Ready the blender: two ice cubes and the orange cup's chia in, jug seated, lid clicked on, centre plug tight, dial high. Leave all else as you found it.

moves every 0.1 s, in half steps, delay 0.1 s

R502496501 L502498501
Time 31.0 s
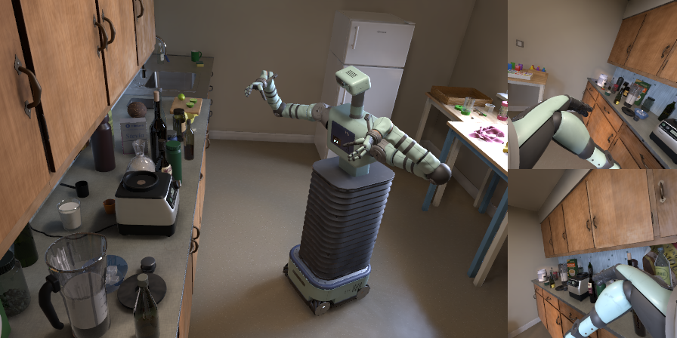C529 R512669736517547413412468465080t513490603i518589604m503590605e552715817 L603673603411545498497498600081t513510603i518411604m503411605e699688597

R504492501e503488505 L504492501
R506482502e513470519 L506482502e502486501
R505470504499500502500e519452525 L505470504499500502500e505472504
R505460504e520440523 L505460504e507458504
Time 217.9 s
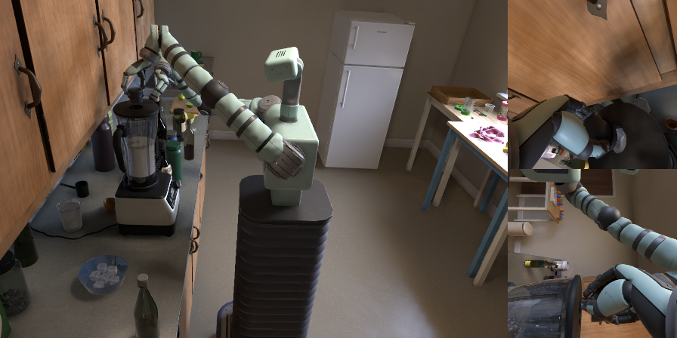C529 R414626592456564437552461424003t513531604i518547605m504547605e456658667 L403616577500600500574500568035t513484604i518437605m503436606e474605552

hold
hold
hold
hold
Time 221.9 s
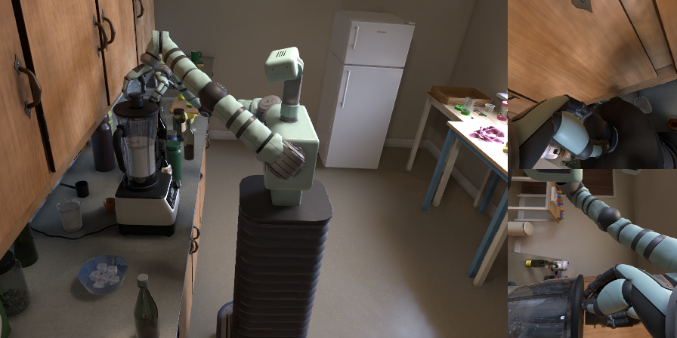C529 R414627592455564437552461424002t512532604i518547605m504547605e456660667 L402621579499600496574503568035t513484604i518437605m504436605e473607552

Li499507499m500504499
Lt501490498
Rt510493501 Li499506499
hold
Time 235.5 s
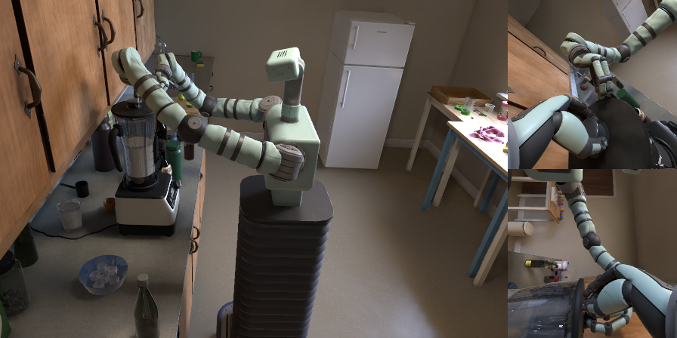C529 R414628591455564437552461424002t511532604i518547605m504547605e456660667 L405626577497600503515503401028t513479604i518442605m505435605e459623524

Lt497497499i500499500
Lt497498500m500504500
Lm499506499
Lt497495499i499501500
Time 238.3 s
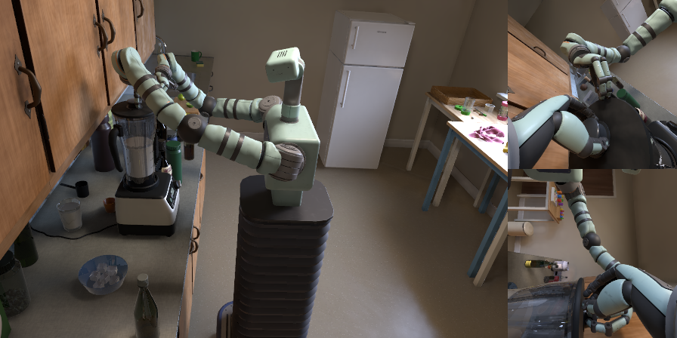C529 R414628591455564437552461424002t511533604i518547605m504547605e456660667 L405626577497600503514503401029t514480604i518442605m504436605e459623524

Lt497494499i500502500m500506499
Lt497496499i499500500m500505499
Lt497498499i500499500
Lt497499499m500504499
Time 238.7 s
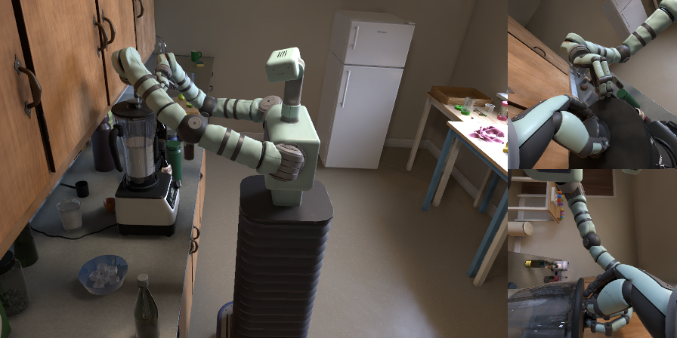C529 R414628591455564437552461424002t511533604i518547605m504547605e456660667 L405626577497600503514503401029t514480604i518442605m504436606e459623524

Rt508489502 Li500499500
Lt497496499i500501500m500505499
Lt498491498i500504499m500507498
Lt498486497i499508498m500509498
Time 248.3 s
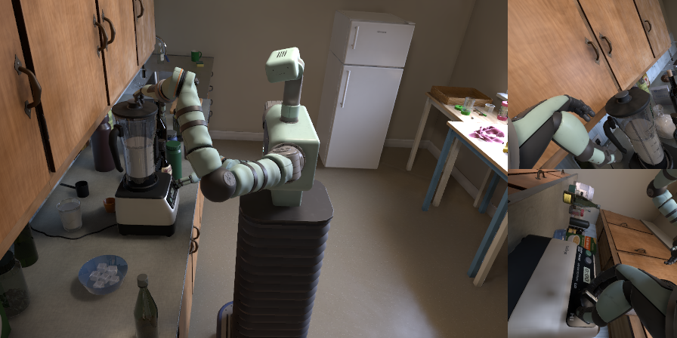C529 R435718592410543496482454413027t513519604i518560605m503559605e533726660 L427613536482588543589533469060t513497605i517425605m504424605e484633465

R501498503500500500500t500499500i500501500m500501500
R501498503516492501500t501498500i500502500m500502500
R501498503539482502500t501497500i500502500m500503500
R501496503560472502500t500492500i500507500m500508500
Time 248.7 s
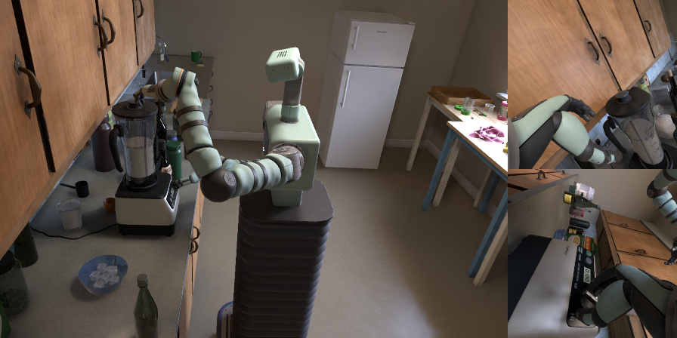C529 R435718592410543496486462409032t514517604i518562606m503561605e526724666 L427613535482588543589533469060t513497605i517425605m504424605e484633465

R501496503575464503500e372442579
R501498503583460503500t499495500
R502496501585460504500
R503496499585460504500
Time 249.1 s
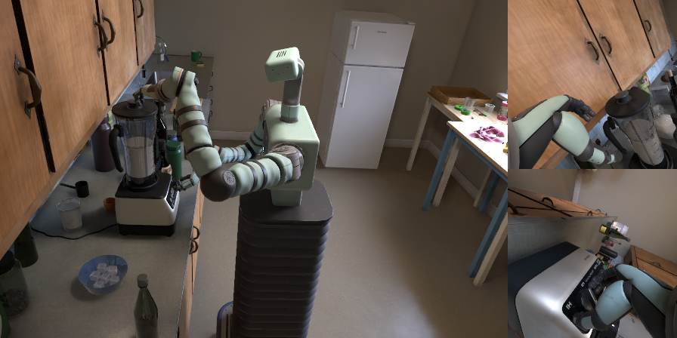C529 R435718593410543496512518402045t513510604i518568606m503568605e498709679 L426613536482589543589533469060t513497605i517425605m504424605e484633465

R503496499585460504500e385424487
R503496499584460501500
R504496499584460501500
R502498501585460502500
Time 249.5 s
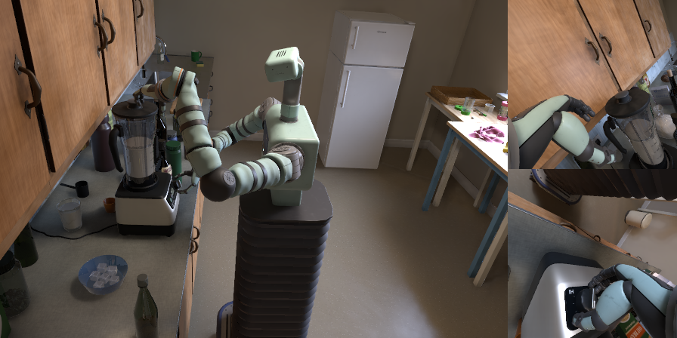C529 R435718592409542496536571440046t513510604i518569606m503569605e475693674 L426613536482589543589533469060t513497605i517425605m504424605e484633465

R502496501585460502500
R503496499583460503500e436444425
R503496497581462503500
R505496497573466502500
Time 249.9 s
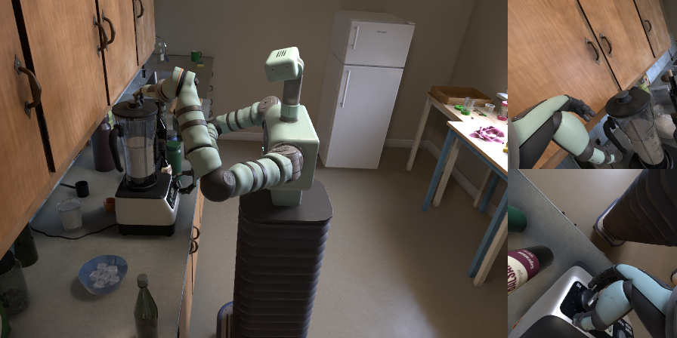C529 R435718593410542495542590507046t513510604i518569606m503569605e460680659 L426613536482589543589533469060t513497605i517425605m504424605e484633465

R504496499558474502500
R502498501531486501500
hold
R503498503501500498500
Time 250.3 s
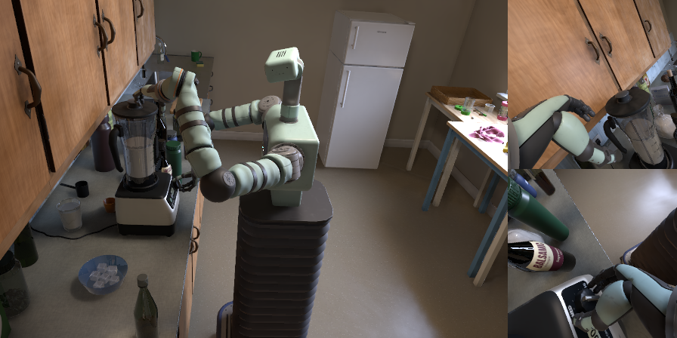C529 R435718592410542496536582544046t513510604i518569606m503569605e456673652 L426613535482588543589533469060t513497605i517425605m504424605e484633465

hold
R504498501500500500500
hold
Rt500504500i500497500m501497500
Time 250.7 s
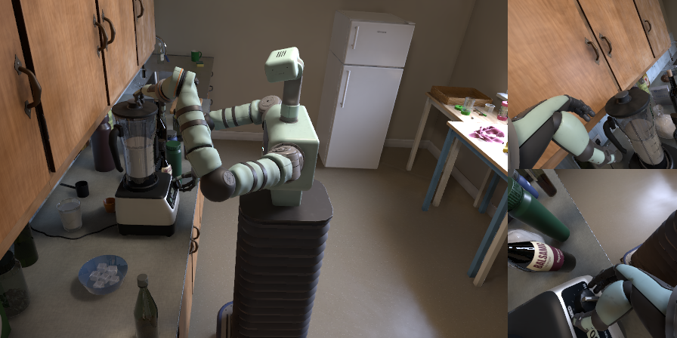C529 R435718592410543496537582544046t513510604i518569606m503569605e455673651 L426613536482589543589533469060t513497605i517425605m504424605e484633465

Rt500506500i500492500m501492500
Rt500506500i500490500m500490500
Rt500505500i500494500m500495500
Rt500504500i500496500m500496500
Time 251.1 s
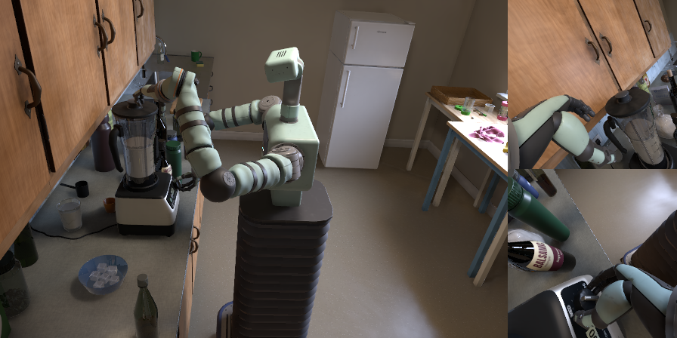C529 R435718592410543496537582544034t513515605i518562606m504562605e455673651 L426613535482588543589533469060t513497605i517425605m504424605e484633465

R501496503t500504500i500499500
Rt500506499i499494499m500498499
Rt502521494i499484495m500493497
R501498503497502501500t503533487i499476491m500488496
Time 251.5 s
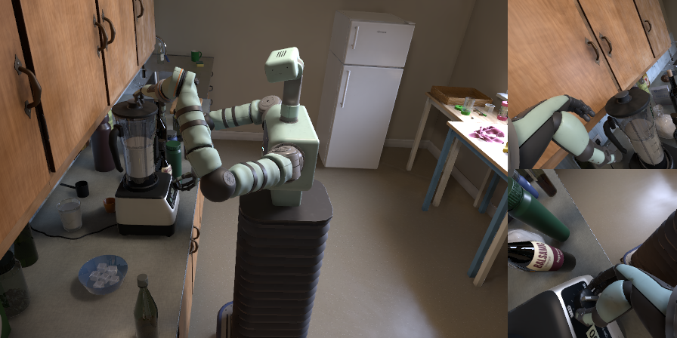C529 R435718592410543496537582544028t513518604i518559606m504559605e455673651 L426613536482588543589533469060t513497605i517425605m504424605e484633465

R501498503481510500500t503531488m500489496
R504498501461518498500t503529489i499478492e523540539
R504498501440526496500t503526491i499481494m501491497
R503498503426534495500t502520494i499484495m501493498
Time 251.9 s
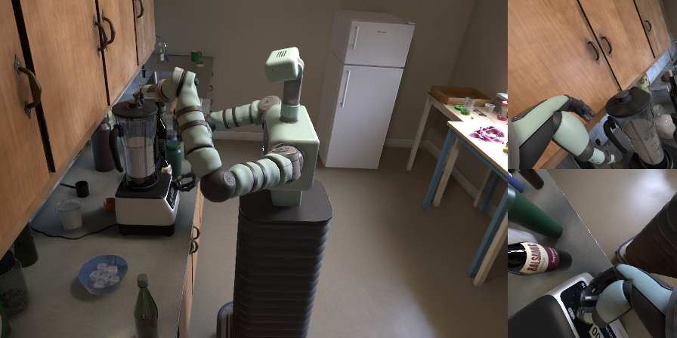C529 R435718592410543496541588522026t513519604i518558605m503557605e460680659 L426613535482588543589533469060t513497605i517425605m504424605e484633465

R503498503419538497500t501515496i499488497m500495499
R502498501417540497500t502511498i499491498m500496499e569566568
R502496501417538497500t502508499i500493499m500497500
R501496503419538497500t502506499i500494499m500498500
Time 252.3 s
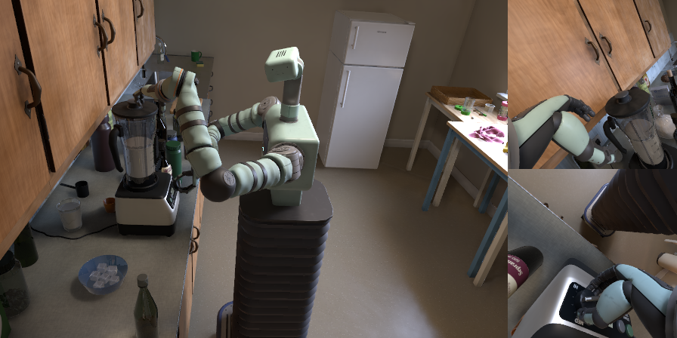C529 R435718592410544496541580456027t512518604i518558605m503558605e474693673 L427613536482588543589533469060t513497605i517425605m504424605e484633465

R501496503417538497500
R501498503417538497500m500497499e606572529
R501498503419540497500t502507499m500496499
R501498503418540499500t502510498i499491498
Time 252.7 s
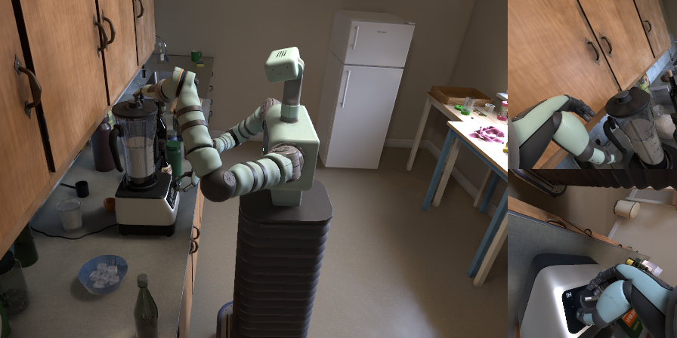C529 R435718592410544496522535409028t512518604i518559606m503558606e496708679 L427613536482588543589533469060t513497605i517425605m504424605e484633465

R501496503416538499500t503511498i499490498m501495499
R501496503419538497500m501495498
R501498503429534499500
R503498505446528500500t505509498i498491497
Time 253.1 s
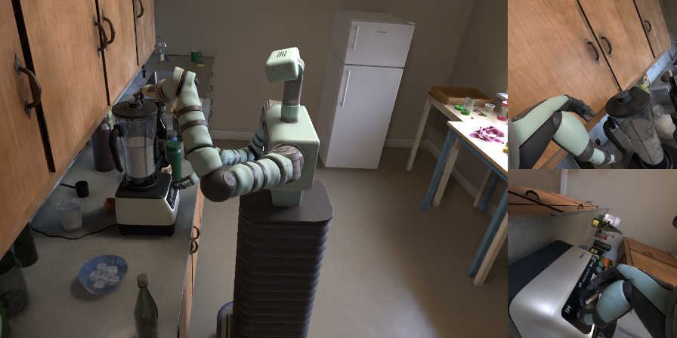C529 R435718592410544495497483402027t511519604i519559606m504558606e517720673 L427613536482588543589533469060t513497605i517425605m504424605e484633465

R503500505468516500500t506508499i498492498m500496499
R501498504
Rt505512498i499489497m500493498
Rt505514497i499488497
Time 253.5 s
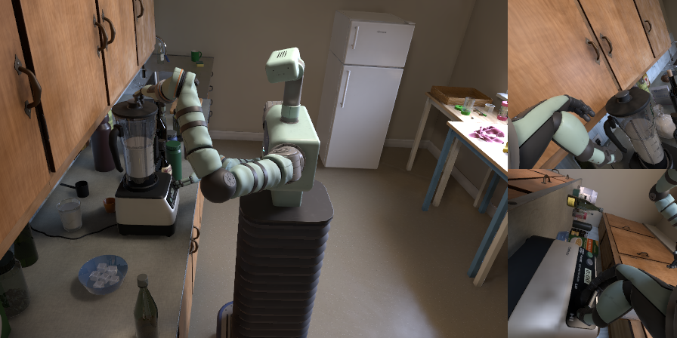C529 R435718592410543496484458411027t512518604i518559606m504559606e530725663 L427613535482588543589533469060t513497605i517425605m504424605e484633465

hold
Rt504512497
Ri499488497
hold
